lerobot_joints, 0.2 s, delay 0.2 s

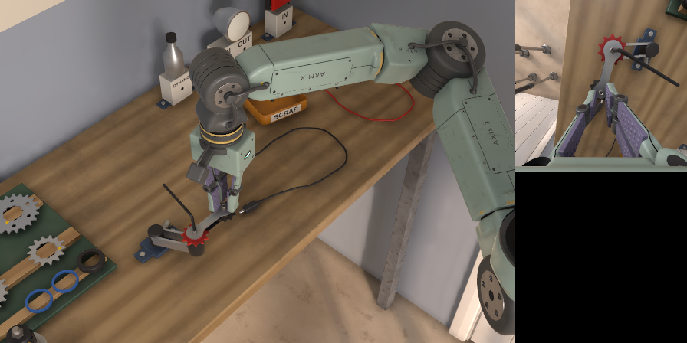R joints 58 113 -78 101 -66 96 -38, 697 -27 98, 0 0 -100, 100 -9 0, 14. Torso joints 547. Camera 360 633 940, 27 -63 -72, -92 -39 0
{"j1.pos": 58.3, "j2.pos": 112.6, "j3.pos": -78.4, "j4.pos": 101.1, "j5.pos": -65.6, "j6.pos": 96.3, "j7.pos": -38.1, "grip.pos": 12, "t1.pos": 547.4}

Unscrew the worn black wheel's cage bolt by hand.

{"j1.pos": 58.5, "j2.pos": 112.6, "j3.pos": -78.0, "j4.pos": 102.0, "j5.pos": -65.4, "j6.pos": 96.4, "j7.pos": 16.7, "grip.pos": 12, "t1.pos": 547.6}
